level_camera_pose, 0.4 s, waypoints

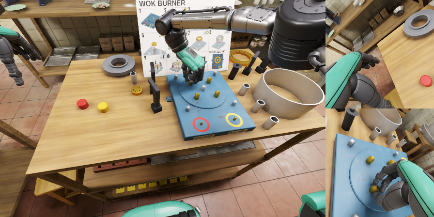R 121 361 442, 0 100 -1, 92 0 -40, 9, tips 13 34 123, 26 64 126, 5 53 121, -10 43 56, -22 41 51. L -374 245 337, 0 100 0, 18 0 -98, 96, tips 15 12 123, 21 -106 124, 4 -106 125, -13 -107 122, -28 -104 102. Base. Head -10 42. Camera 423, 2 78 63, 100 -3 0
R530590360500600499592500460009t500500500i500500500m500500500r500500500l500500500 L407561334500600500518500402096t500500500i500500500m500500500r500500500l500500500 B500500500 E500500

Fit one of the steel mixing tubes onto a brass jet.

R540583360499600499599501514056t502477501i498520500m501531504r500498508l500499505 L407561334500600500517500401096 B500499500
